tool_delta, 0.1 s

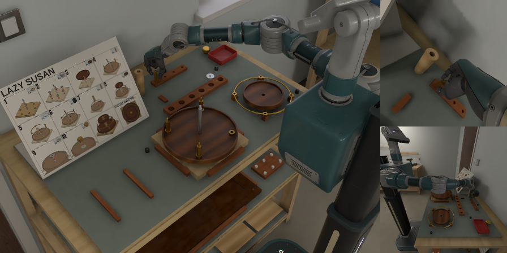R -133 1002 1298, 0 100 0, -84 0 54, 13, tips 15 27 125, 15 67 126, 6 43 74, -10 40 66, -21 39 60. Base. Camera 1066, 0 70 71, 100 0 0

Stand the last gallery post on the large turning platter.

R500500500500499500500t500500500i500500500m500500499r500500499l500500500
